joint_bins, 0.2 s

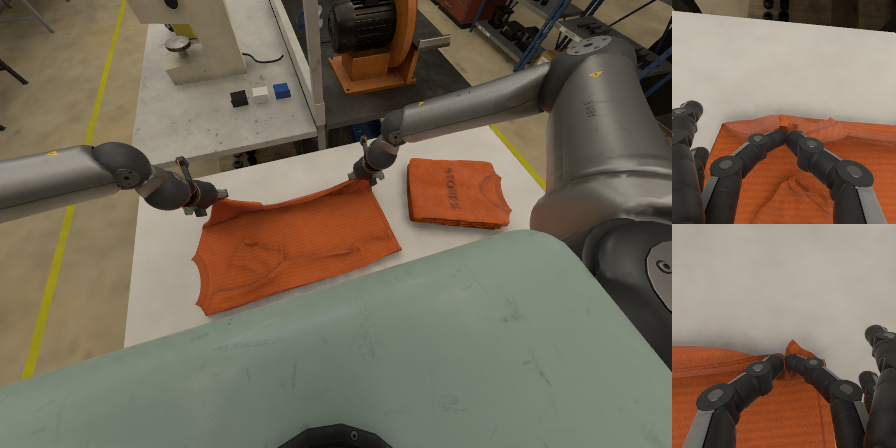R joints 91 46 -123 106 -43 -29 -127, 575 -246 100, 43 0 -90, 0 -100 0, 0, tips 0 -9 145, 23 77 145, 0 8 147, -23 78 145. L joints 94 49 -114 117 -56 -34 -118, 567 223 178, 50 0 -86, 1 -100 0, 0, tips 0 11 145, 23 -78 145, 0 -5 148, -23 -78 145. Torso joints 854. Base. Camera 116 -18 740, 42 -13 -90, -29 -96 0

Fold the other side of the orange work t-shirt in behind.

127 126 129 122 129 131 126 0 128 128 128 128 128 128 128 128 128 128 128 128 126 126 129 123 130 130 125 0 128 128 128 128 128 128 128 128 128 128 128 128 129 123 128 128
